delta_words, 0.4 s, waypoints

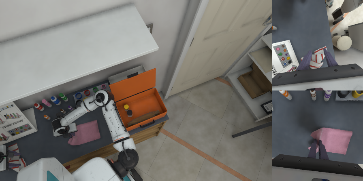R -436 1217 216, -5 100 -1, 96 5 29, 10. L -719 1149 54, 0 100 0, 29 0 -96, 53. Base. Camera 1281, 0 91 40, 100 1 0

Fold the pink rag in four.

R right 34 up 16 away 11 tipnear 3 tipleft 8 close 2 L right 0 tipaway 1 B500500500
